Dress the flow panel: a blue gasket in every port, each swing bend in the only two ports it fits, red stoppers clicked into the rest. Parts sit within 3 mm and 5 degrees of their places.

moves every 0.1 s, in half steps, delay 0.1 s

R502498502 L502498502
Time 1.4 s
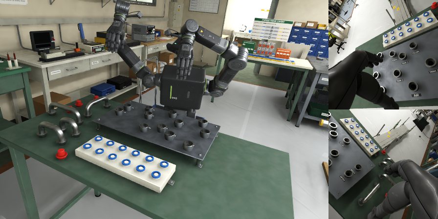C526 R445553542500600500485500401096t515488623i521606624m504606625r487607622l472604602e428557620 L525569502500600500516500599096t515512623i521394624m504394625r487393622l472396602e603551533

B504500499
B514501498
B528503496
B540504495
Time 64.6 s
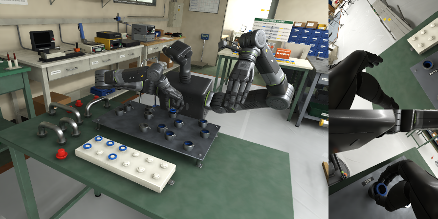C526 R522617502501600500600499506026t514526624i523566625m507567625r490543556l478542551e429591524 L568569431500600500545500589096t515512623i521394624m504394625r487393622l472396602e633575468

R498498502
hold
hold
R501498504498498500500t501505499i500498500m500497499
R501498504498496500500t500500499i500500501m500499500
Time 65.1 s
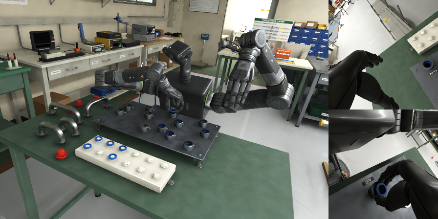C526 R522617502501600500600499506026t514526624i523566625m507567625r490543556l478542551e429591524 L568569431500600500545500589096t515512623i521394624m504394625r487393622l472396602e633575468

Rt500499500i500501500m500501500
R498498502500498500500t500499500i500502500m500502500
Rt500498500i500503499m500503500
Rt500498500i500503500m500503500
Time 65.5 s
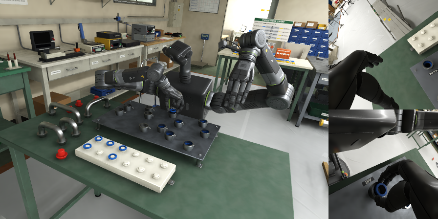C526 R522617502500600500600500508030t514524624i524568625m507569626r490543556l478542551e430591524 L568569431500600500545500589096t515512623i521394624m504394625r487393622l472396602e633575468

R501492504t500494500i500506500m500506500r500499502l500499503
R498484500t501495500i500506500r500498506
R490476489500506500500i500505500r500499505l501498506
R479474471500512500500
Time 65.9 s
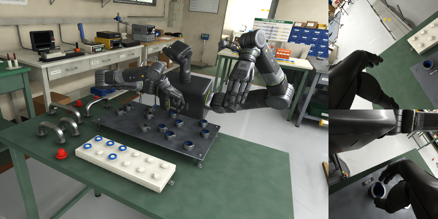C526 R522615501500600500600500508041t514519624i524574625m507575626r490541560l478541554e430591524 L568569431500600500545500589096t515512623i521394624m504394625r487393622l472396602e633575468

R458478440500526500500r500500502l500500503e489490518
R441482414500536500500r500500502l500500502
R434486409500540500500r500500502
R440492417500538500500r500500502
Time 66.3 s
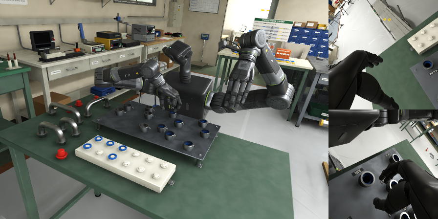C526 R513611488500600500599500489043t515518624i524575625m507576626r490541563l478540558e427590527 L568569431500600500545500589096t515512623i521394624m504394625r487393622l472396602e633575468

R447494424498536500500r500500502l501500501e495494509
R447494424498536502500
R439494411498542502500r500499501
R428498396500546500500r500499501l500500501e507496493
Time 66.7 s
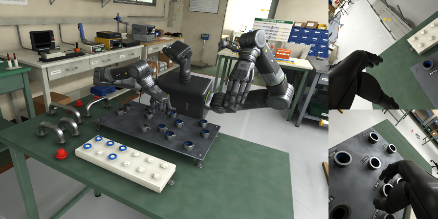C526 R502610472500600500593500464043t515518624i524575625m507576626r490541565l479539559e427589528 L568569431500600500545500589096t515512623i521394624m504394625r487393622l472396602e633575468

R420504383498552500500e510498488
R418508384498552500500e514496486
R426512395498546500500e519498479
R436514407498540500500e522500474
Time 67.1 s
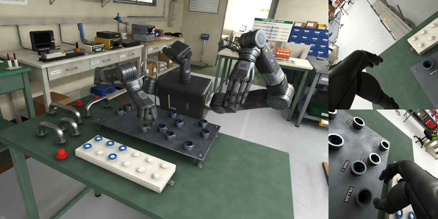C526 R486612449500600501576500435043t515518624i524575625m507576626r490540566l478539560e430588525 L568569431500600500545500589096t515512623i521394624m504394625r487393622l472396602e633575468

R444514418498540502500
R449514423498540502500
R444520418498540500500
R439528411498540500500
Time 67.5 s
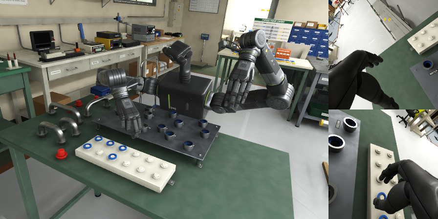C526 R475615432500600501555501417043t515518624i524575625m507576626r490540566l478539560e435589520 L568569431500600500545500589096t515512623i521394624m504394625r487393622l472396602e633575468

R441544414498538500500e542512457
R451552427498532500500
R471550456498520500500
R489540484
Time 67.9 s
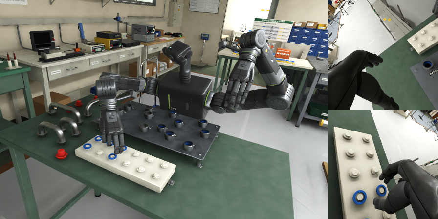C526 R464624416500600501534500406043t515518624i524575625m507576626r490540566l478539560e441592513 L568569431500600500545500589096t515512623i521394624m504394625r487393622l472396602e633575468

R500524498498502500500
hold
R501500504
hold
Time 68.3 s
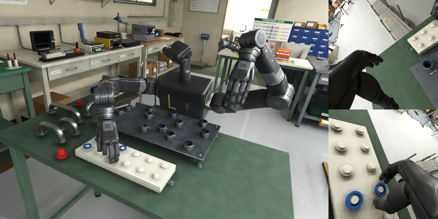C526 R463628415500600500532500405043t515518624i524575625m507576626r490540566l478539560e441594513 L568569431500600500545500589096t515512623i521394624m504394625r487393622l472396602e633575468

hold
hold
Rt500505500i500495500m499494499
Rt500511500i500490500m499488499
Rt500511500i500489500m500487500
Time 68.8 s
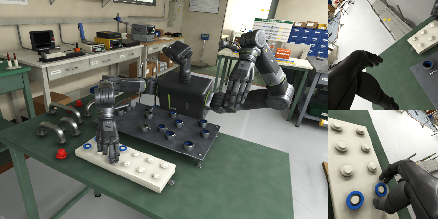C526 R463629415500600500532500405038t515520624i524573625m506573625r490540566l478539560e441594513 L568569431500600500545500589096t515512623i521394624m504394625r487393622l472396602e633575468

Rt500510500i500493500m500496500
Rt500498500i500495500m500501500
Rt500504499i500499500m500497499
Rt501509498i499497499m500493498r500500498l500500498
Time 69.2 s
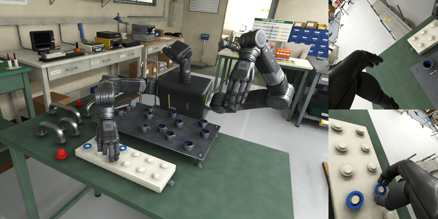C526 R463628415500600500532500405028t515524625i524565626m506568626r490540566l478539560e441594513 L568569431500600500545500589096t515512623i521394624m504394625r487393622l472396602e633575468

Rt501512497r500500497l501500497
R501488504i499496499
R501470506i499495499m500493498r500500497l501501497
R509448521r500500497
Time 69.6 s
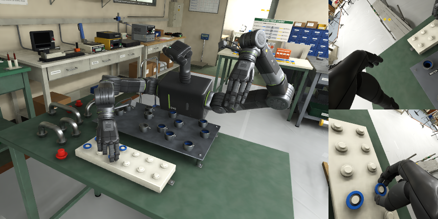C526 R463627415500600500532500405025t515526624i524566626m506566626r490540563l479539557e441593513 L568569431500600500545500589096t515512623i521394624m504394625r487393622l472396602e633575468

R524434547l500500498
R536434573t501511498r500500497l500500498e468456542
R543446590e460456555
R549462599t501513497i500494498m499492497r500501497l500501498
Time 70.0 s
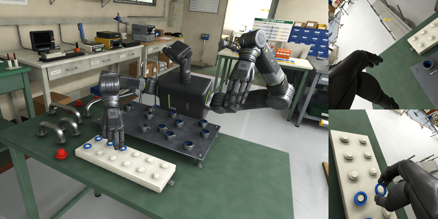C526 R469616424500600500532500405025t515525624i523565626m507566626r490540560l479540554e435585521 L568569431500600500545500589096t515512623i521394624m504394625r487393622l472396602e633575468

R551476603t501515496l500501498
R553488603502500500500t501516496i499493498m499491497r500501498l500501498
R554498605m500492497r500501498l500501498e470480554
R551508601
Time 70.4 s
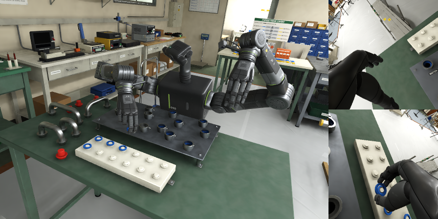C526 R479612444500600500532500405024t515526624i524565625m506566626r490541557l478541552e428580532 L568569431500600500545500589096t515512623i521394624m504394625r487393622l472396602e633575468

R546514594r500501499
R536518571
R524522545
R512518522
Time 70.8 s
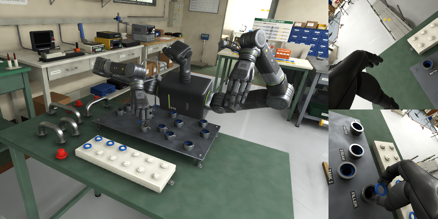C526 R488615460500600500532500405025t515526624i524565625m506566626r490542556l478542551e424579539 L568569431500600500545500589096t515512623i521394624m504394625r487393622l472396602e633575468

hold
hold
hold
hold
